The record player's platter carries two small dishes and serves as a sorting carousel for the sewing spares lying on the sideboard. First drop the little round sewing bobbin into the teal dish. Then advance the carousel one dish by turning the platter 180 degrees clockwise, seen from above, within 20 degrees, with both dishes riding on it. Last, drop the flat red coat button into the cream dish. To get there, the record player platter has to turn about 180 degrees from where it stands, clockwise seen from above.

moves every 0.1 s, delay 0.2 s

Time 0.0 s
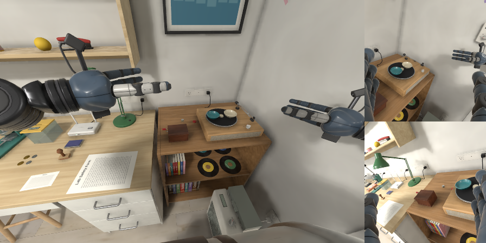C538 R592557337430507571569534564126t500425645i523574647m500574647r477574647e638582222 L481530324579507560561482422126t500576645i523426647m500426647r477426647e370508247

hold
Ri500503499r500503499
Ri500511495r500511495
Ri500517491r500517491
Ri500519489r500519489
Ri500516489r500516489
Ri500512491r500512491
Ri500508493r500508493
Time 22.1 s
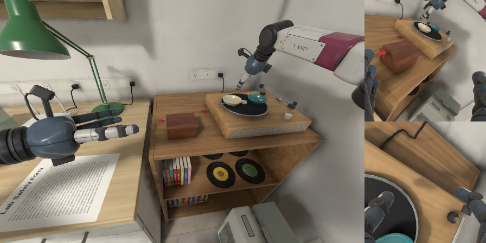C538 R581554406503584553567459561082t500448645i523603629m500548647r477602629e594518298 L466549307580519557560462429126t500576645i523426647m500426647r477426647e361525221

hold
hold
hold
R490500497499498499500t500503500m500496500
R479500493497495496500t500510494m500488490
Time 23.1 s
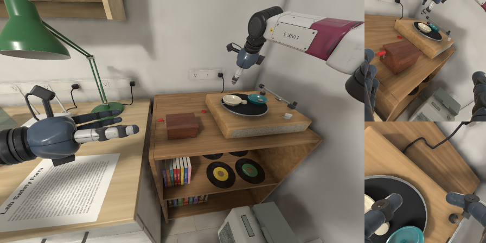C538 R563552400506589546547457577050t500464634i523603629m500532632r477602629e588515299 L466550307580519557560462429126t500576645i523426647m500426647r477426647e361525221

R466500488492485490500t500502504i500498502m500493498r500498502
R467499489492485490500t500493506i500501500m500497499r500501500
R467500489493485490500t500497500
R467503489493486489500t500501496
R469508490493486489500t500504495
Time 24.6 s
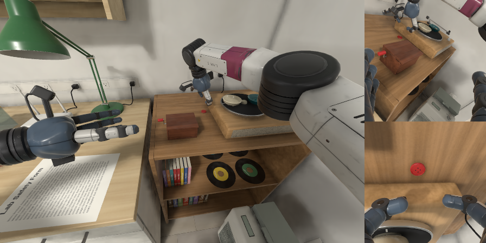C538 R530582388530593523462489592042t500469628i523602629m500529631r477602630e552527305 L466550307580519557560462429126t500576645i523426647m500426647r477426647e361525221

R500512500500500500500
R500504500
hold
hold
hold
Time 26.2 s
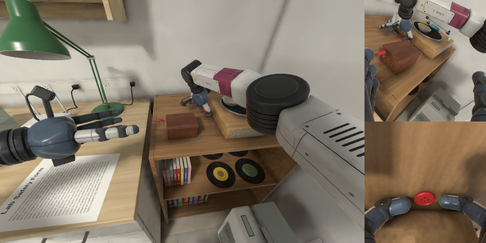C538 R531593388531593521457494590035t500473628i523603629m500526630r477602629e549535305 L466550308580519557560462429126t500576645i523426647m500426647r477426647e361525222

R500503501t500504501m500495500
hold
Rm500495500
Rt500503501m500495500
Rm500495500
Rt500503501m500495500
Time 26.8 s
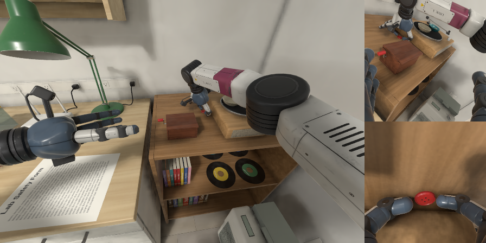C538 R531593388531593521457495590025t500476628i523603629m500519630r477602629e549535305 L466550308580519557560462429126t500576645i523426647m500426647r477426647e361525222

Rt500503501m500495500
Rt500504500m500495500
Rt500501500i500499501m500498499
R500504501t500502499i500496503m500495497r500496504
R500501501i500494505r500494505
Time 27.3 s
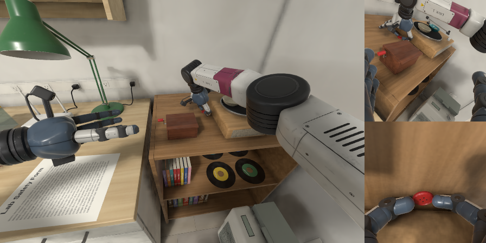C538 R531593388531593521457494590022t500477629i523602629m500516631r477602629e549535305 L466550308580519557560462429126t500576645i523426647m500426647r477426647e361525222

R500496501t500504499i500494505m500493497r500494505
R500489500501502501500i500494505r500494505
R499481498502503502500t500504499i500494505m500494498r500494505
R498475497503504502500t500503499i500493505m500496498
R498474496502505503500i500493504r500499500
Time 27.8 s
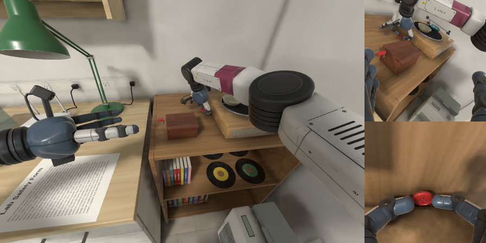C538 R531589388530593522459492591021t500477629i523595635m500516631r477595636e551532305 L466549307580519557560462429126t500576645i523426647m500426647r477426647e361525221

R499480496501505503500i500496503r500502498
R500490497i500499501r500503497
R500498499500501500500
hold
Ri500501499r500505496
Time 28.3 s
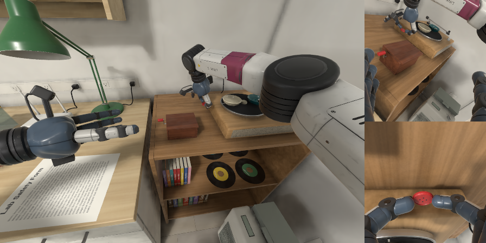C538 R530581386529593522465489593021t500477629i523590639m500516631r477590639e554526305 L466550307580519557560462429126t500576645i523426647m500426647r477426647e361525221

R500499500
R500490500
R502479500500501500500
R510467497501504502500
R521461493501508505500
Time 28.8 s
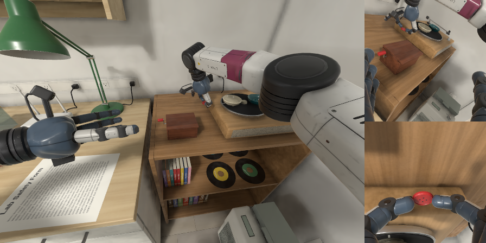C538 R531575386529593522466489593021t500477629i523591638m500516631r477591639e553524304 L466550307580519557560462429126t500576645i523426647m500426647r477426647e361525221

R535464489501511507500
R544473487501512507500
R549484485501512507500
R548492485500511506500m500495498
R536504489500507504500i500498501r500504497
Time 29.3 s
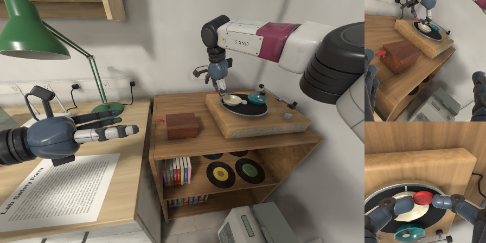C538 R551560380522596520486483598021t500477629i523591638m500516631r477591639e576514301 L465550307580519557560462429126t500576645i523426647m500426647r477426647e361525221

R522513493500504503500t500504498i500497502m500494497
R510517497i500496502m500495497r500503498
R504515499t500503499i500499501m500496498
R500509500i500501500r500503497
Ri500502499r500503498
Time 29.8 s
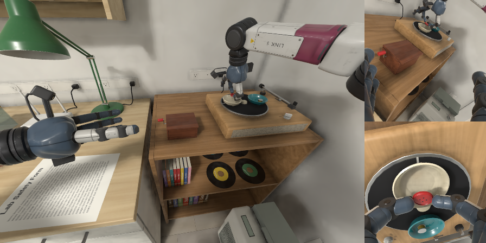C538 R559566377520596519492482598021t500477629i523587640m500516631r477592638e590515299 L466550307580519557560462429126t500576645i523426647m500426647r477426647e361525221

Ri500502499
hold
hold
Rt500501499m500498499r500501499
Rt500500499i500499501m500499500r500499501
Rt500498500m500502500
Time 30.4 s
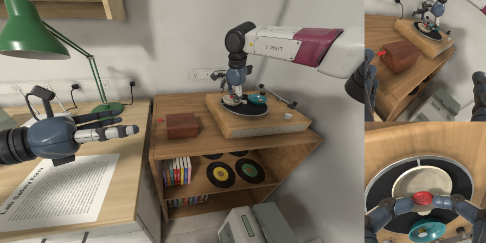C538 R559567377520596519492483598021t500477629i523591639m500516631r477593637e590515299 L466550307580519557560462429126t500576645i523426647m500426647r477426647e361525221

Rt500497500m500503500
Rt500496500i500501499m500507500r500502499
Rt500499500i500506495r500506496
Ri500508494
Rt500501500i500510492r500505496
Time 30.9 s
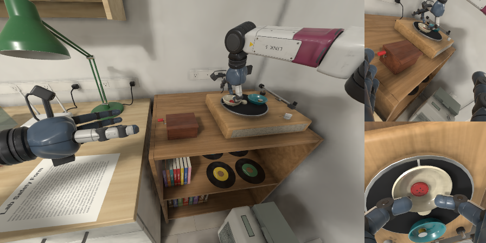C538 R559567377520596519492483598030t500474629i523593637m500522631r477595636e590515299 L466550307580519557560462429126t500576645i523426647m500426647r477426647e361525221

R500495500t500501500i500507494m500500499r500506495
R500486500i500505496
R500473496501502501500
R500463489503504504500
R501458479506507508500t500492500m500509500r500501499
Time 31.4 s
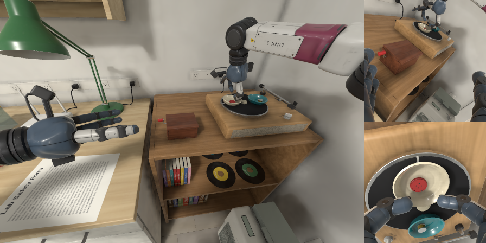C538 R559559376519596519494481598029t500475629i523603629m500522630r477601631e589513298 L466550307580519557560462429126t500576645i523426647m500426647r477426647e361525221

R502460470508509511500t500488506m500517510
R502465464508510511500t500481514m500524516r500502498
R502470462507510511500t500481515
R501477467505508509500e529504482
R501484475503505506500e520508490
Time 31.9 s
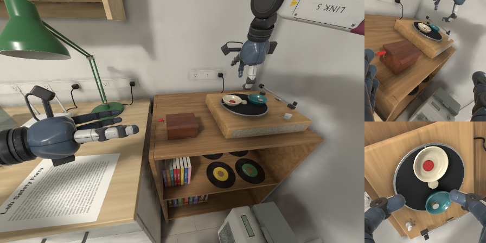C538 R560540360506595531514468594074t500455642i523602630m500547646r477601631e607505286 L466550307580519557560462429126t500576645i523426647m500426647r477426647e361525221

R501492486501503503500
R500496494
Rt500500499
hold
hold
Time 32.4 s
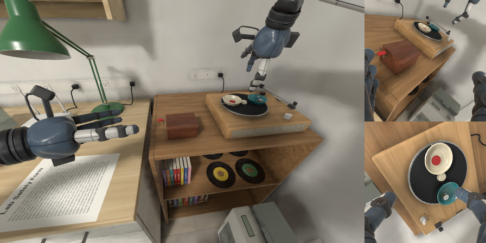C538 R560536354503594533519467592080t500451645i523602630m500548646r477601631e613507283 L466550307580519557560462429126t500576645i523426647m500426647r477426647e361525221

hold
hold
hold
hold
hold
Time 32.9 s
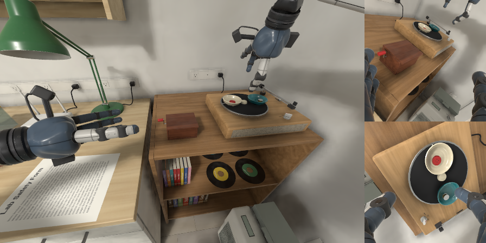C538 R560537354503594533519467593081t500450645i523602630m500548646r477601631e612507283 L466550307580519557560462429126t500576645i523426647m500426647r477426647e361525221

hold
hold
hold
hold
hold
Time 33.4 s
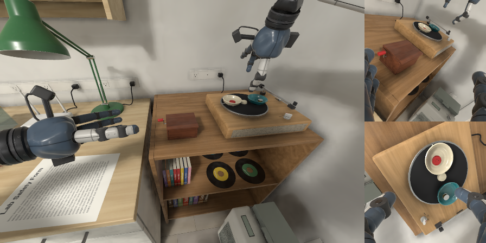C538 R560537354503594533519467593081t500450645i523602630m500548646r477601631e612507283 L466550307580519557560462429126t500576645i523426647m500426647r477426647e361525221

done
